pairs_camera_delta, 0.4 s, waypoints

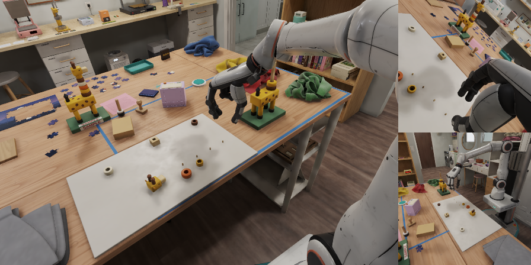R 89 -58 770, 5 76 64, -82 -34 46, 43, tips 21 34 176, 34 99 178, 9 99 178, -14 57 94, -30 56 84. Base. Camera 586, -7 -78 -63

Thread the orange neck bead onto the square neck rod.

position x=-96 y=+106 z=-42 rotation rx=-1.1 ry=-8.9 rz=-6.8 grip=-1 thumb thumb_x=+0 thumb_y=+0 thumb_z=+0 index index_x=+0 index_y=+0 index_z=+0 ring ring_x=+0 ring_y=+0 ring_z=-1 little little_x=+1 little_y=+0 little_z=+0 | base forward=+0 left=+0 turn_left=+0.0
